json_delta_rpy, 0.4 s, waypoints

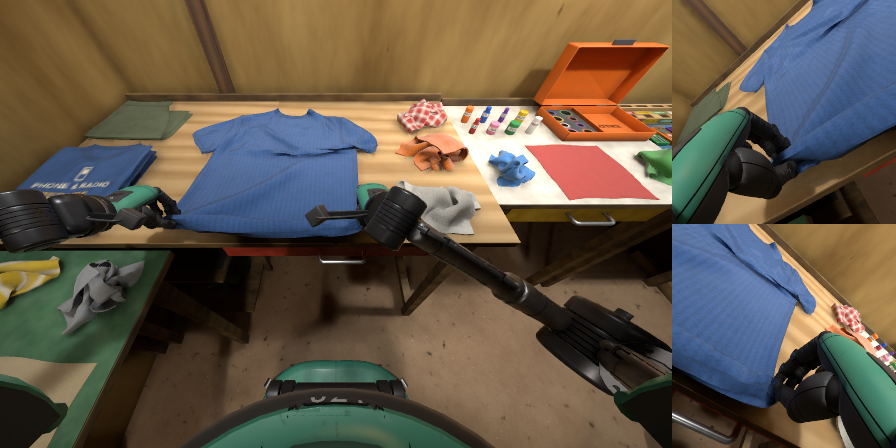R 444 -61 880, 16 -1 -99, 99 0 16, 0, tips 17 47 121, 20 59 126, 4 56 125, -13 52 122, -28 53 110. L 439 369 879, 15 0 -99, -99 1 -15, 2, tips 18 -44 122, 22 -61 126, 5 -60 126, -13 -52 122, -28 -54 109. Base. Head 0 46. Camera 137 0 1278, 60 0 -80, 0 -100 0

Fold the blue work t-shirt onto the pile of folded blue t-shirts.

{"right": {"position": {"x": -11.7, "y": 2.7, "z": -31.3}, "rotation": {"roll": 0.0, "pitch": 3.9, "yaw": 0.0}, "thumb": {"thumb_x": 2.4, "thumb_y": 22.2, "thumb_z": -12.3}, "index": {"index_x": -0.2, "index_y": -20.5, "index_z": -8.4}, "middle": {"middle_x": 0.6, "middle_y": -8.7, "middle_z": -4.4}, "ring": {"ring_x": 0.0, "ring_y": -0.1, "ring_z": 0.0}, "little": {"little_x": 0.0, "little_y": -0.1, "little_z": 0.0}}, "left": {"position": {"x": -12.4, "y": 2.8, "z": -31.7}, "rotation": {"roll": 0.0, "pitch": 3.7, "yaw": 0.0}, "grip": 0.00, "thumb": {"thumb_x": 1.5, "thumb_y": -26.0, "thumb_z": -14.5}, "index": {"index_x": -2.4, "index_y": 22.1, "index_z": -9.2}, "middle": {"middle_x": 0.2, "middle_y": 11.7, "middle_z": -5.3}, "ring": {"ring_x": 0.1, "ring_y": -0.2, "ring_z": -0.3}, "little": {"little_x": 0.0, "little_y": -0.6, "little_z": 0.0}}, "base": {"forward": 0.2, "left": 0.0, "turn_left": 0.0}, "head": {"pan": 0.0, "tilt": -0.1}}
